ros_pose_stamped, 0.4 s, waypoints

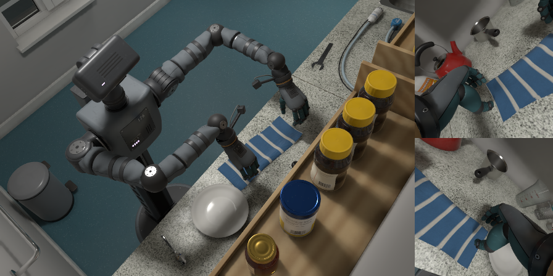R 426 164 1010, -15 1 -99, 99 0 -15, 51, tips 15 14 124, 21 80 125, 4 80 125, -13 80 122, -28 82 109. L 442 425 1014, -2 -1 -100, -96 27 2, 52, tips 15 -14 125, 21 -80 126, 4 -81 126, -12 -80 121, -28 -83 109. Camera 866 -317 2136, -45 36 -82, 76 64 -14
right_pose: {position: {x: 0.4259, y: 0.1637, z: 1.0098}, orientation: {x: -0.704, y: -0.706, z: 0.049, w: 0.059}}
right_gripper: {position: 0.0513}
right_thumb: {thumb_x: 0.0146, thumb_y: 0.0138, thumb_z: 0.1242}
right_index: {index_x: 0.0210, index_y: 0.0802, index_z: 0.1250}
right_middle: {middle_x: 0.0043, middle_y: 0.0801, middle_z: 0.1251}
right_ring: {ring_x: -0.0126, ring_y: 0.0804, ring_z: 0.1219}
right_little: {little_x: -0.0277, little_y: 0.0823, little_z: 0.1088}
left_pose: {position: {x: 0.4423, y: 0.4245, z: 1.0139}, orientation: {x: 0.606, y: -0.796, z: -0.003, w: 0.010}}
left_gripper: {position: 0.0516}
left_thumb: {thumb_x: 0.0152, thumb_y: -0.0137, thumb_z: 0.1247}
left_index: {index_x: 0.0209, index_y: -0.0798, index_z: 0.1256}
left_middle: {middle_x: 0.0038, middle_y: -0.0806, middle_z: 0.1255}
left_ring: {ring_x: -0.0123, ring_y: -0.0804, ring_z: 0.1212}
left_little: {little_x: -0.0275, little_y: -0.0828, little_z: 0.1090}

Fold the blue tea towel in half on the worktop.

right_pose: {position: {x: 0.4113, y: 0.1854, z: 1.0187}, orientation: {x: -0.586, y: -0.809, z: 0.020, w: 0.041}}
right_thumb: {thumb_x: 0.0147, thumb_y: 0.0144, thumb_z: 0.1242}
right_index: {index_x: 0.0210, index_y: 0.0804, index_z: 0.1250}
right_middle: {middle_x: 0.0043, middle_y: 0.0802, middle_z: 0.1251}
right_ring: {ring_x: -0.0126, ring_y: 0.0807, ring_z: 0.1219}
right_little: {little_x: -0.0277, little_y: 0.0825, little_z: 0.1088}
left_pose: {position: {x: 0.4112, y: 0.4249, z: 1.0213}, orientation: {x: 0.506, y: -0.858, z: 0.078, w: -0.046}}
left_gripper: {position: 0.0520}
left_thumb: {thumb_x: 0.0153, thumb_y: -0.0134, thumb_z: 0.1247}
left_index: {index_x: 0.0208, index_y: -0.0801, index_z: 0.1256}
left_middle: {middle_x: 0.0038, middle_y: -0.0808, middle_z: 0.1255}
left_ring: {ring_x: -0.0124, ring_y: -0.0808, ring_z: 0.1213}
left_little: {little_x: -0.0274, little_y: -0.0824, little_z: 0.1089}
